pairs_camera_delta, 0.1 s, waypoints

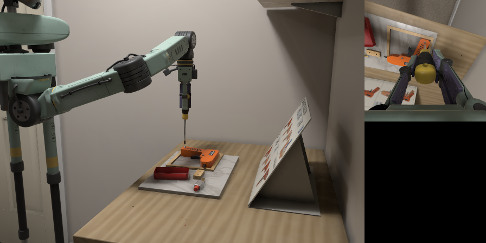R 11 -68 1432, 0 98 21, 4 -21 98, 31. Camera 449, 0 -98 -21

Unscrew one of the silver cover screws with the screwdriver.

position x=+0 y=+0 z=+0 rotation rx=+0.0 ry=+0.4 rz=+0.1 grip=-30
